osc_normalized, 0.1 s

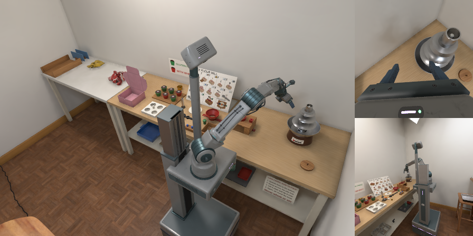R 307 671 1053, 32 48 -82, 83 -55 0, 82. Base. Camera 560 -749 2069, -51 58 -64, 80 59 -10

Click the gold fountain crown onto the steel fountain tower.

[-0.082, 0.024, -0.049, -0.009, 0.003, 0.036, -0.49, 0.000, 0.000, 0.000]
